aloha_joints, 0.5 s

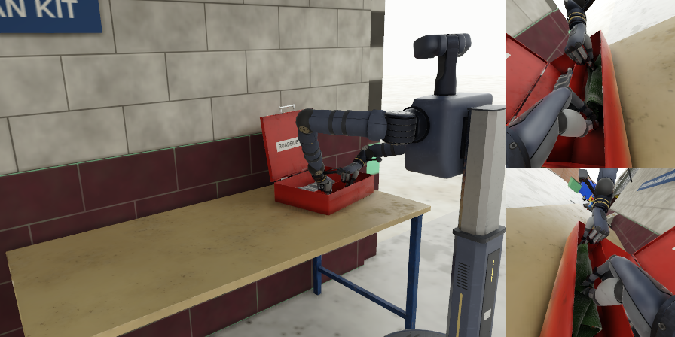R joints 55 27 -65 52 117 -64 -84, 593 -104 61, -3 30 -95, 6 95 30, 0, tips 14 41 125, 22 55 126, 7 45 63, -10 43 56, -22 42 51. L joints 95 24 -142 87 41 5 60, 551 70 56, 0 -12 -99, -53 84 -10, 0, tips 15 -40 125, 17 -53 126, 6 -45 62, -10 -43 56, -22 -41 51. Torso joints 782. Base. Camera -775 1375 697, 80 -54 -25, -56 -82 -4
[1.649, 0.420, -2.477, 1.515, 0.711, 0.079, 1.052, 0.00, 0.015, -0.040, 0.125, 0.017, -0.053, 0.126, 0.006, -0.045, 0.062, -0.010, -0.043, 0.056, -0.022, -0.041, 0.051, 0.955, 0.467, -1.130, 0.912, 2.042, -1.117, -1.468, 0.00, 0.014, 0.041, 0.125, 0.022, 0.055, 0.126, 0.007, 0.045, 0.063, -0.010, 0.043, 0.056, -0.022, 0.042, 0.051, 0.782, 0.000, 0.000, 0.000]

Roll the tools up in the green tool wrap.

[1.670, 0.372, -2.540, 1.489, 0.722, 0.159, 1.093, 0.00, 0.017, -0.064, 0.115, 0.021, -0.030, 0.115, 0.006, -0.044, 0.063, -0.010, -0.043, 0.056, -0.021, -0.041, 0.051, 0.955, 0.466, -1.130, 0.912, 2.042, -1.117, -1.469, 0.01, 0.017, 0.060, 0.117, 0.020, 0.036, 0.118, 0.007, 0.045, 0.063, -0.010, 0.043, 0.055, -0.021, 0.042, 0.051, 0.782, 0.000, 0.000, 0.000]
